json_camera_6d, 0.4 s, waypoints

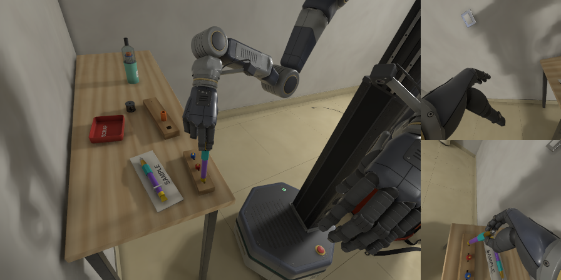R -12 7 554, -7 77 63, -8 63 -77, 8, tips 15 35 123, 24 59 125, 7 57 124, -10 41 58, -21 40 52. L 194 100 331, -41 69 59, 60 -28 75, 96, tips 15 12 123, 21 -106 124, 4 -106 125, -13 -107 122, -28 -104 102. Base. Camera 1323, 7 -75 -66
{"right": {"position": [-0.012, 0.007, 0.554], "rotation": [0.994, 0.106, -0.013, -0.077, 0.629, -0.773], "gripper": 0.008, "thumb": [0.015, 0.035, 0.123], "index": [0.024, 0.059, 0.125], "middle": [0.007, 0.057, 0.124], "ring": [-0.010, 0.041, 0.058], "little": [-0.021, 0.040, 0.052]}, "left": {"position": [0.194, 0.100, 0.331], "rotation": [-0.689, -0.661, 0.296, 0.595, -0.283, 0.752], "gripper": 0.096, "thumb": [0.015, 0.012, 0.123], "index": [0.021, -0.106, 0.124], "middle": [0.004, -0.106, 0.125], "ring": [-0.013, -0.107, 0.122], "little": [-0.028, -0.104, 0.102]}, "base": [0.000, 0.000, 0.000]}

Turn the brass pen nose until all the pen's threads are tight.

{"right": {"position": [-0.011, 0.009, 0.555], "rotation": [0.593, 0.562, -0.577, -0.799, 0.327, -0.505], "gripper": 0.000, "thumb": [0.017, 0.048, 0.119], "index": [0.022, 0.053, 0.123], "middle": [0.006, 0.051, 0.122], "ring": [-0.010, 0.041, 0.057], "little": [-0.021, 0.041, 0.052]}, "left": {"position": [0.193, 0.100, 0.331], "rotation": [-0.689, -0.661, 0.297, 0.595, -0.283, 0.752], "gripper": 0.096, "thumb": [0.015, 0.012, 0.123], "index": [0.021, -0.106, 0.124], "middle": [0.004, -0.106, 0.125], "ring": [-0.013, -0.107, 0.122], "little": [-0.028, -0.104, 0.102]}, "base": [0.000, 0.000, 0.000]}
